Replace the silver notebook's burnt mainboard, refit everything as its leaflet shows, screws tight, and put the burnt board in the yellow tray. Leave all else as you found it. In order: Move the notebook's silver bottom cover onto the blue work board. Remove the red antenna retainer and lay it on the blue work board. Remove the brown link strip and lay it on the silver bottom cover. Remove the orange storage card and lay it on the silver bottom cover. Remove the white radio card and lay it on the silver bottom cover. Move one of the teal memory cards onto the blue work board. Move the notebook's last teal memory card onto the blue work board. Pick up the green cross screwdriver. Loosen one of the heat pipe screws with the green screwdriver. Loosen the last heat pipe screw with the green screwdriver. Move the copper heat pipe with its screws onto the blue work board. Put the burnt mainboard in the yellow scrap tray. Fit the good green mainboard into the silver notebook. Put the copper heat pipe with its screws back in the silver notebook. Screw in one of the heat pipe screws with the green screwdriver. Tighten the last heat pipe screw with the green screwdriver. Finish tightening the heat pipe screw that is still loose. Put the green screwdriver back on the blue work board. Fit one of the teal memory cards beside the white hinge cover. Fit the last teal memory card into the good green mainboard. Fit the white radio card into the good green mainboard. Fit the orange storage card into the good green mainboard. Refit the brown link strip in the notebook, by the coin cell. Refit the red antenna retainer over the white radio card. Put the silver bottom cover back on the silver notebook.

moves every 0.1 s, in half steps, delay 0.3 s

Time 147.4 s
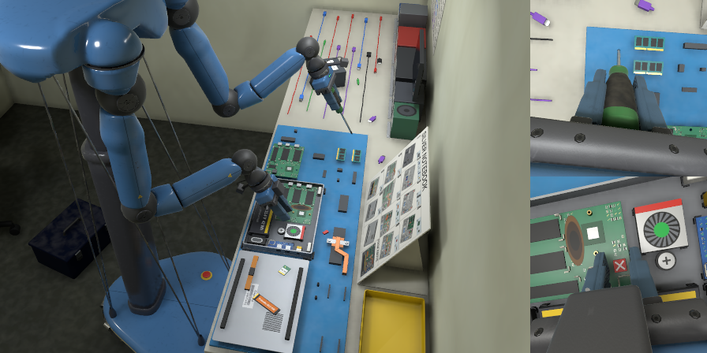C542 R515808542556582489480500402026e411766512 L559773639546588490470505405030e465762628

hold
hold
hold
hold
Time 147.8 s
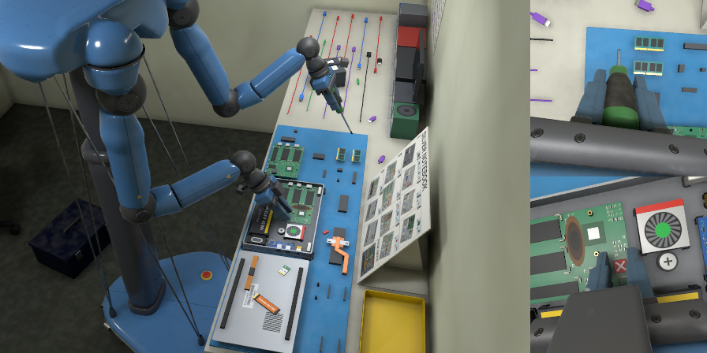C542 R515808542556582489480500402016e411766512 L559773639546588490470505405030e465762628

R500496500
R500492500
R500488500
R500482500
R500468500
R500458496
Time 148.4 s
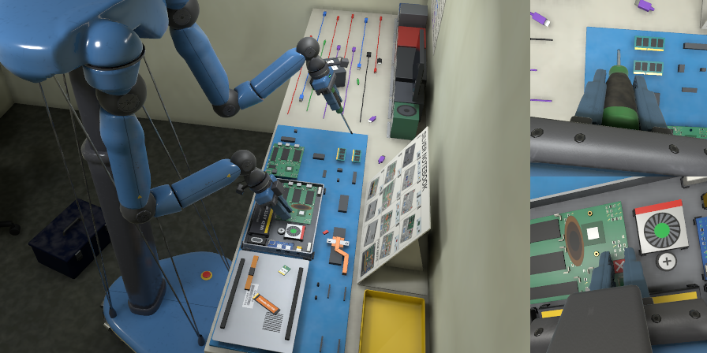C542 R515807542556582489480500402015e411766512 L559773639546588490470505405030e465762628

R494470471
R488488444
R485498423
R481498410
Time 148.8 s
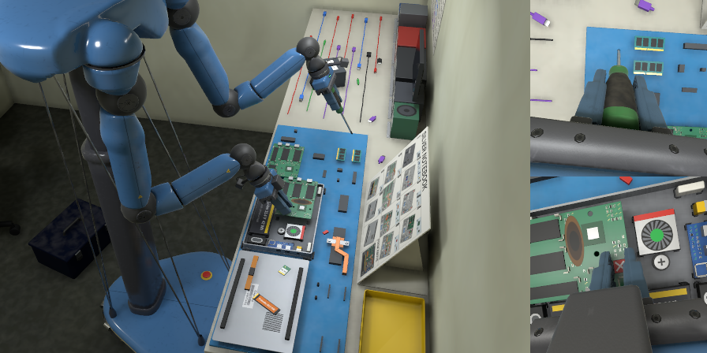C542 R514800540556582489481500402015e410766512 L559773639546588490470505405030e465762628

R481498406
R484498405
R485498403
R484498405
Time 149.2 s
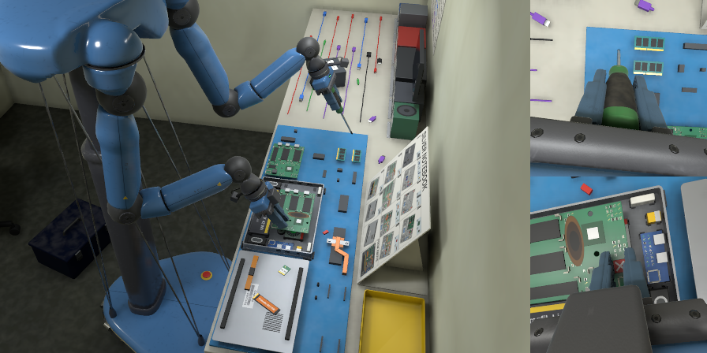C542 R511800524556582490481501402015e403765511 L559773639546588490470505405030e465762628

R486498406
R489498403
R492498402
R494500403
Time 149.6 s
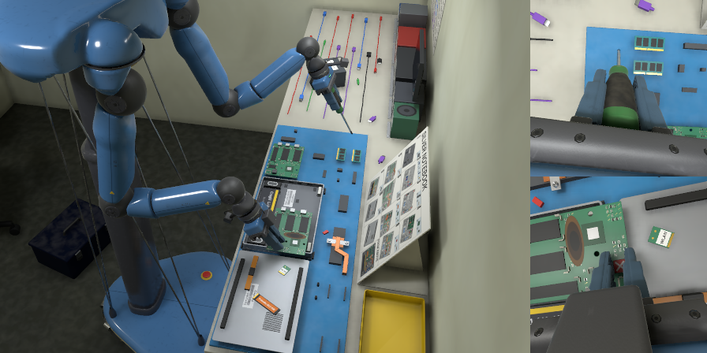C542 R508800503556582490481501402015e396764516 L559773639546588490470505405030e465762628

R499500405
R506498404
R512500405
R519500405
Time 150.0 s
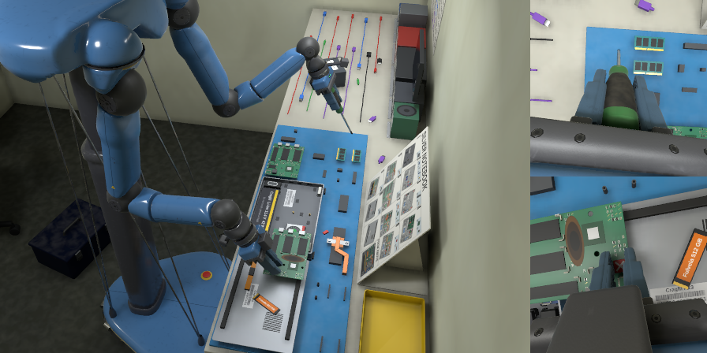C542 R506800481556582489481500402015e400765521 L559773639546588490470505405030e465762628

R532500409
R543500414
R557500423
R567500434
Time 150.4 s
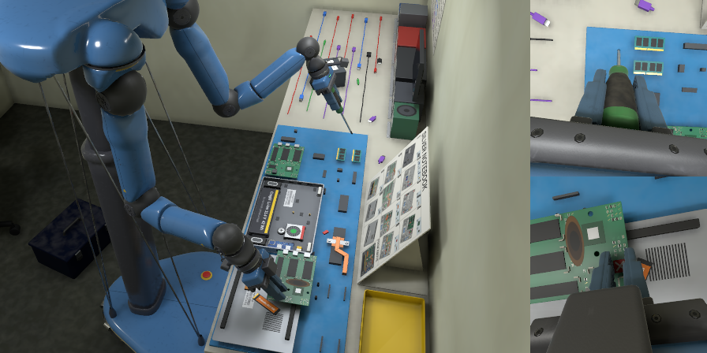C542 R509800460556582489481500402015e413766517 L559773639546588490470505405030e465762628

R576500444
R581500451
R586498460
R590498466
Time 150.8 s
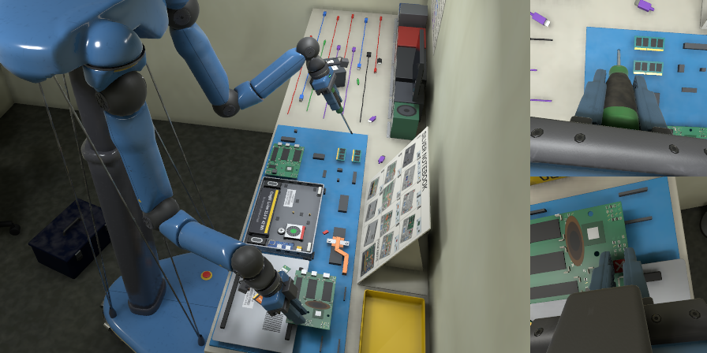C542 R523801444556582489481500402015e428765504 L559773639546588490470505405030e465762628

R592498471
R593500474
R593500479
R592498482
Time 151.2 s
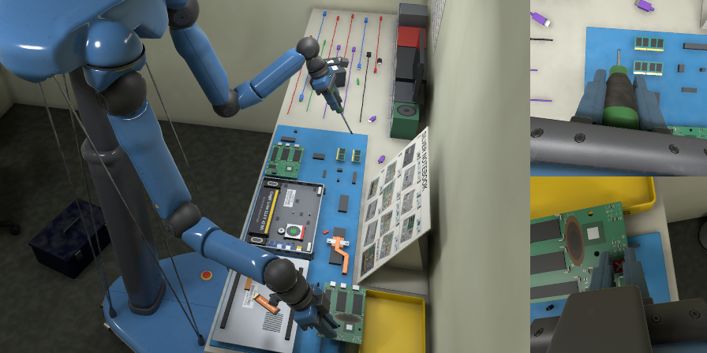C542 R545801434556582489480500402015e448757489 L559773639546588490470505405030e465762628

R578496487
R560496490
R532498497
hold
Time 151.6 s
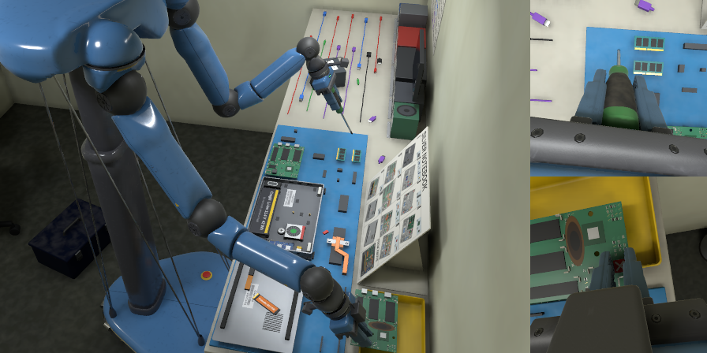C542 R562801430556582489480500402015e462747483 L559773639546588490470505405030e465762628

R499498502
hold
R500504500
R503530499501500498500
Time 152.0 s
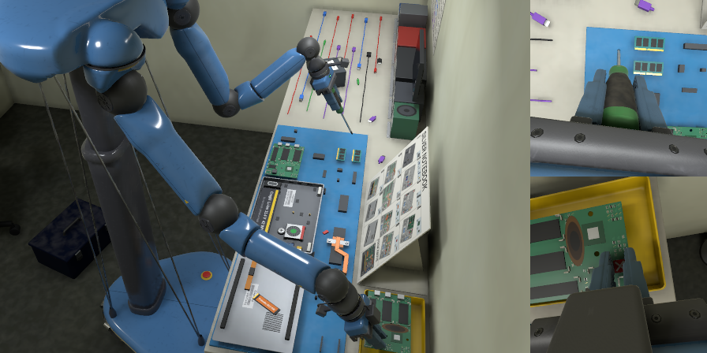C542 R568801429556582489480500402015e469740479 L559773639546588490470505405030e465762628

R503554497502500496500
R501548498
R498528499
R497514501
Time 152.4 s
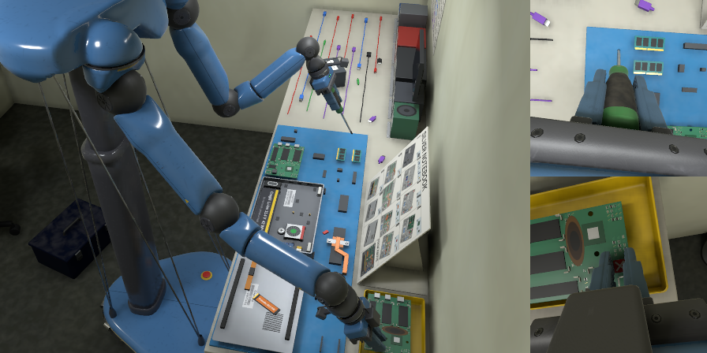C542 R569806429557582489480500402015e470739478 L559773639546588490470505405030e465762628

R500506500500500500514
R500502500500500500511
hold
hold
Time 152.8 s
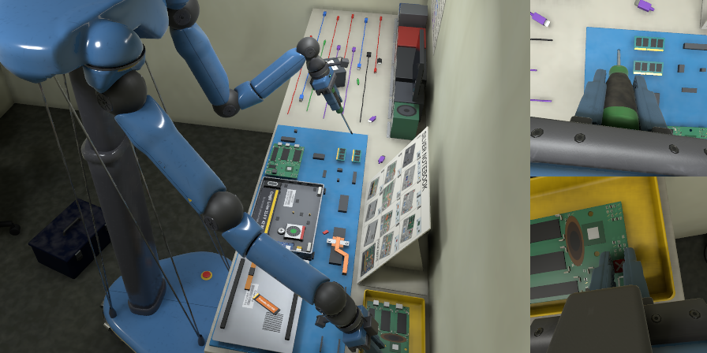C542 R569812428557581489480501402015e473736476 L559773639546588490470505405030e465762628

hold
hold
hold
hold
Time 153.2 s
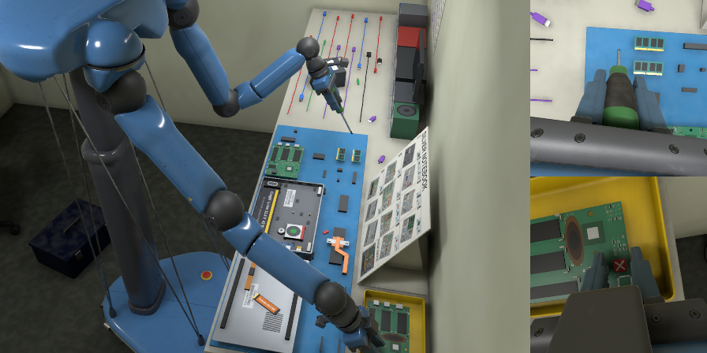C542 R569812428557581489480501402026e473735476 L559773639546588490470505405030e465762628

R500488500
R500474500
R499456502
R495446502
R469462510502500505500
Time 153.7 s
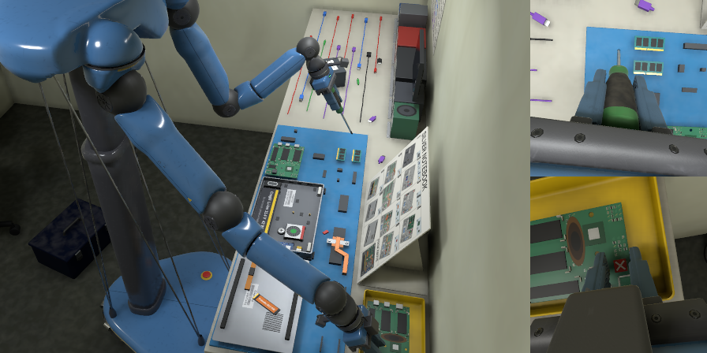C542 R569810428557581489480501402026e473736476 L559773639546588490470505405030e465762628

R440486521503500508500
R422496537502500510500
R413498551502500510500
R416498565502500510500
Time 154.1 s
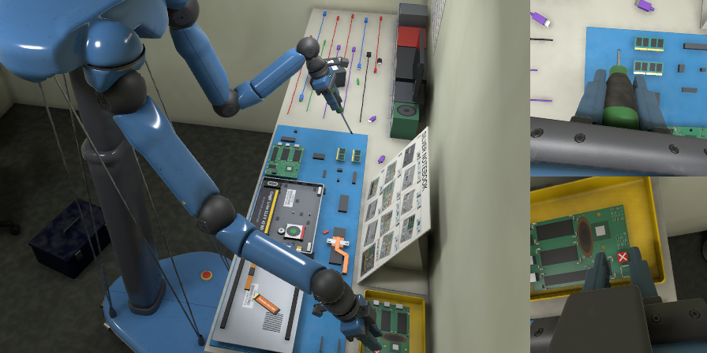C542 R562802431555583490480501402026e464745482 L559773639546588490470505405030e465762628

R422498575502500510500
R432496583502500510500
R437498586502500510500
R442500590502498510500
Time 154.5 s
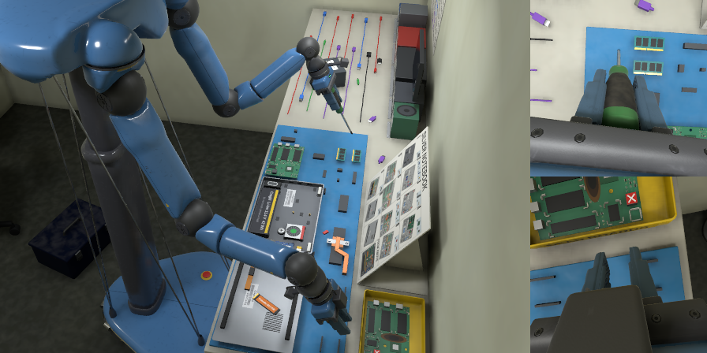C542 R546801442549586491480501402026e452755490 L559773639546588490470505405030e465762628

R447500592502498510500
R450498596502500510500
R454498598502500510500
R459500600502498510500
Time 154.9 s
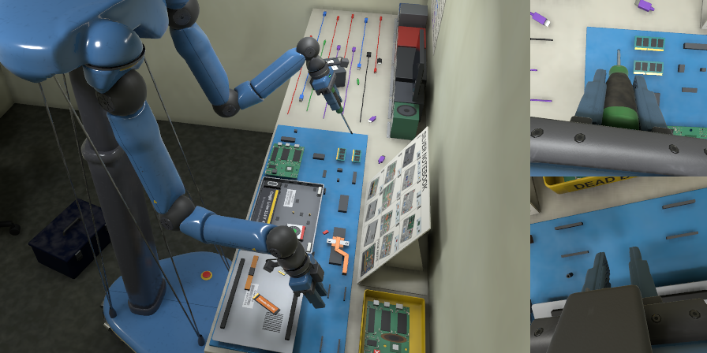C542 R532800461543590491480500402026e439762502 L559773639546588490470505405030e465762628

R462500599504498511500
R464500600504500511500
R467500602502500510500
R468500604502500510500
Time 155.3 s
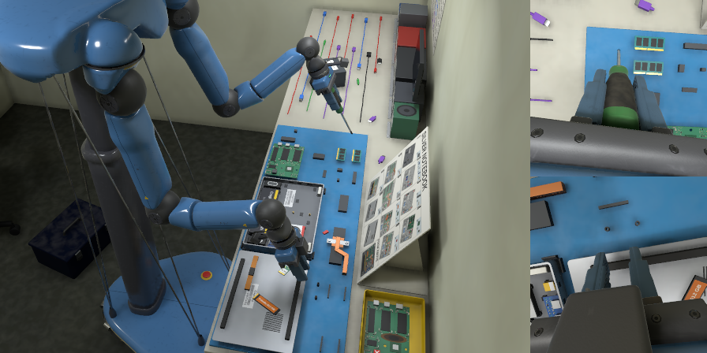C542 R523800482537593493480500402026e429765510 L559773639546588490470505405030e465762628

R471500603504498511500
R473502604504498511500
R474502605502500510500
R478502606502500510500
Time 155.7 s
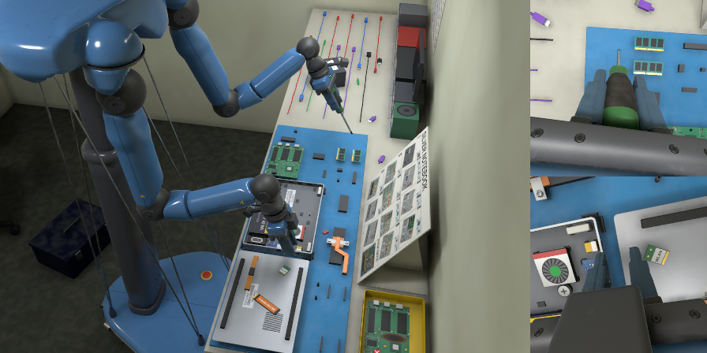C542 R514799507529596494480500402026e421766514 L559773639546588490470505405030e465762628

R481502605504498511500
R481502605504498511500
R483502606504500511500
R484502607504500511500
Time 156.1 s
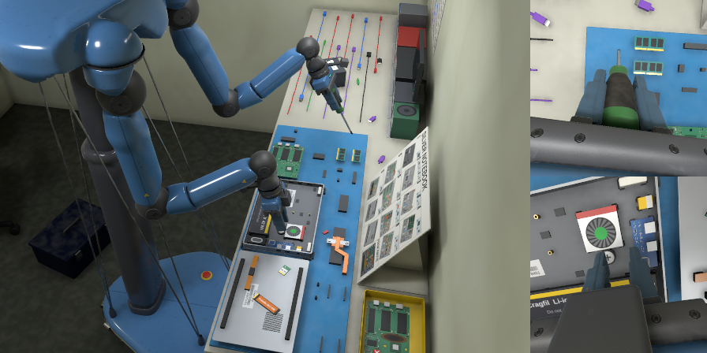C542 R509799529522597495480500402026e422766516 L559773639546588490470505405030e465762628

R486504608502498510500
R488504609503498508500
R493504609505500509500
R493506609504500511500
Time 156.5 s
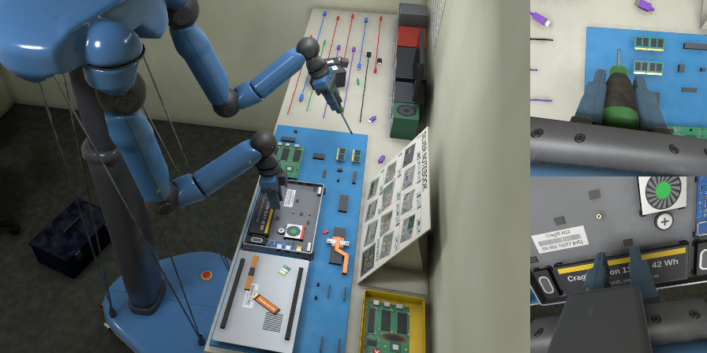C542 R506800549516599496480500402026e426766519 L559773639546588490470505405030e465762628

R495508608504498511500
R500510607504498511500
R503510605502500510500
R503510589502500510500
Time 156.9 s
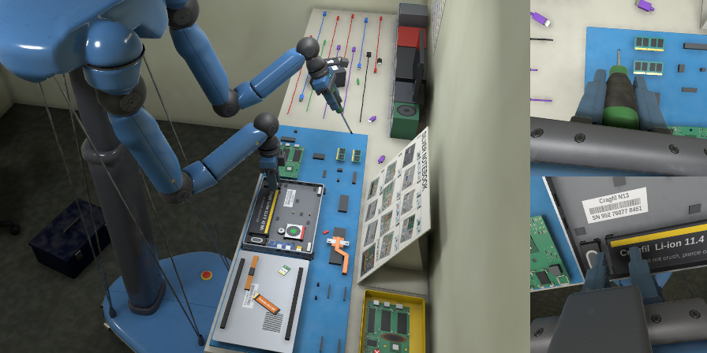C542 R504801573509600498480500402026e435764527 L559773639546588490470505405030e465762628

R504508568503500508500
R503504537504500506500
R501500512
hold
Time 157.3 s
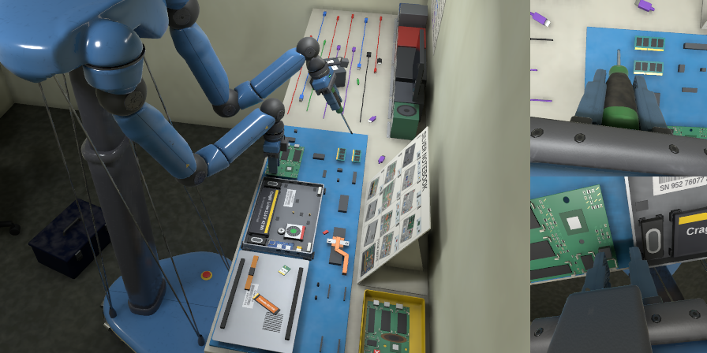C542 R505803593502600499480499402026e444758540 L559773639546588490470505405030e465762628

hold
R500514500
R500528500
R500528500
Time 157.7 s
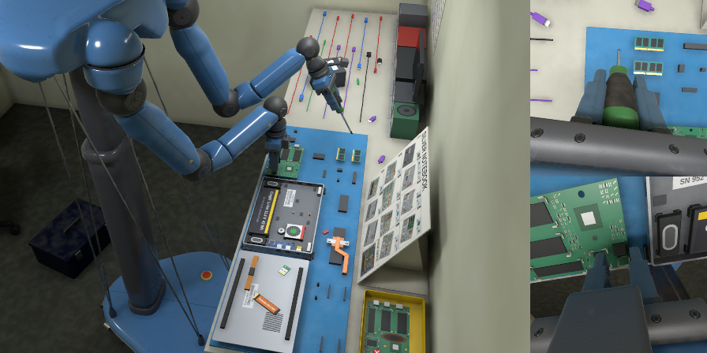C542 R505804596500600500480500402026e447756543 L559773639546588490470505405030e465762628

R500522500
R500514500501500498500
hold
R500502500
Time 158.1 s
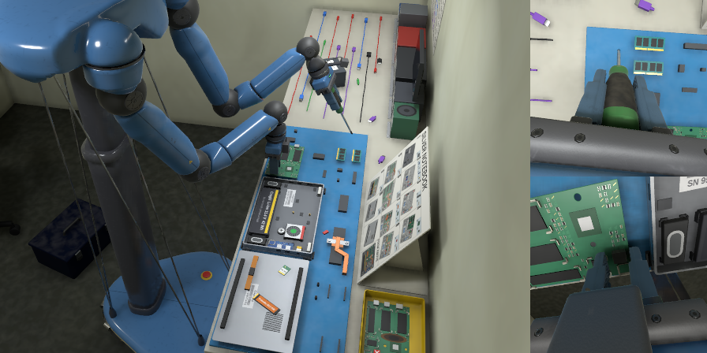C542 R505809596500600500480500402026e446757542 L559773639546588490470505405030e465762628

R500500500500500500482
hold
hold
hold
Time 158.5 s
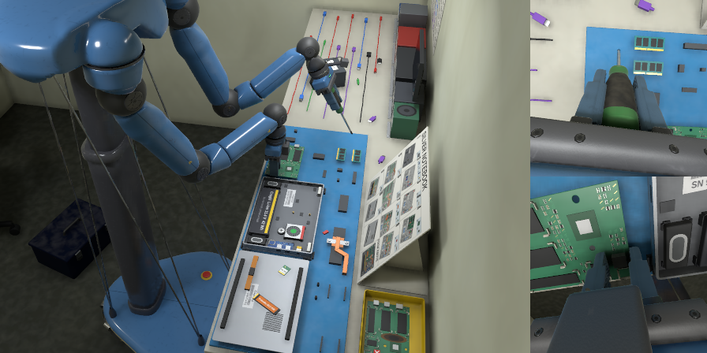C542 R505810596500600500480500402026e446757542 L559773639546588490470505405030e465762628

hold
hold
hold
hold
R500496500
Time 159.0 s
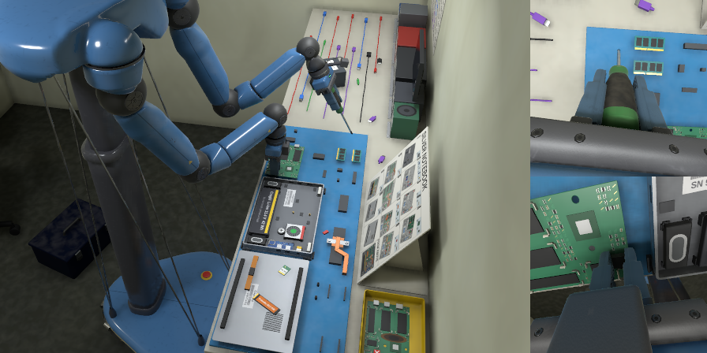C542 R505810596500600500480500402015e446757542 L559773639546588490470505405030e465762628

R500488500
R500470500
R500458496
R503466473
R507482446
R511492424
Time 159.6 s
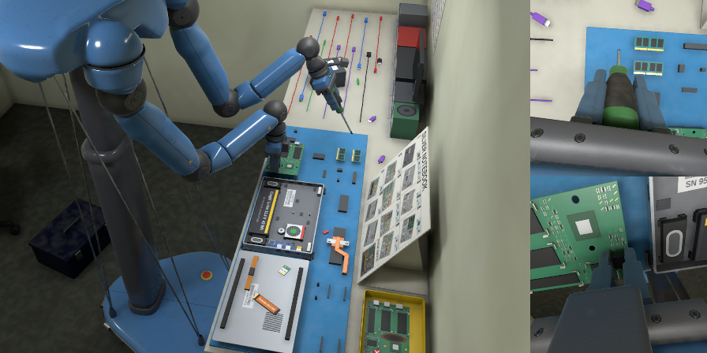C542 R505805596500600500480500402015e446757542 L559773639546588490470505405030e465762628

R512496411
R513496407
R513498409
R513500409
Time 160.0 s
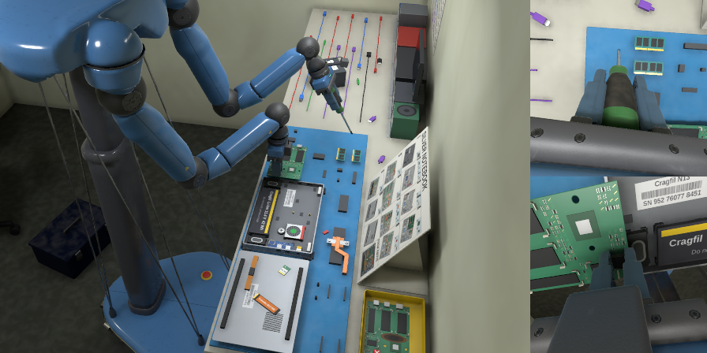C542 R507802583500600501480501402015e445759537 L559773639546588490470505405030e465762628

R513500409
R514502410
R514504412
R511504424
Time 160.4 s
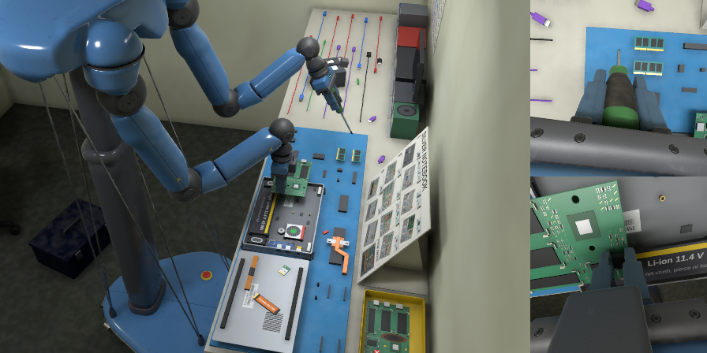C542 R510802563500600501480501402015e441762528 L559773639546588490470505405030e465762628

R509508442
R505516469
R500522491
R500518500
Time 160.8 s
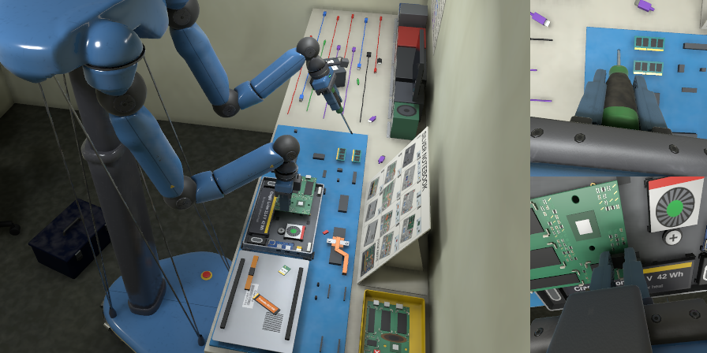C542 R513803545500600501480501402015e439763522 L559773639546588490470505405030e465762628

R499512502
hold
hold
hold
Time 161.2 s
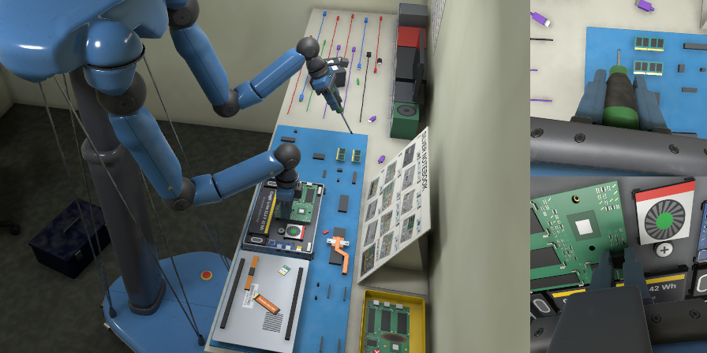C542 R513807543500600500480500402015e438764521 L559773639546588490470505405030e465762628

R500500500
R500502500
R500504500501498498500
R500504500
R500502500
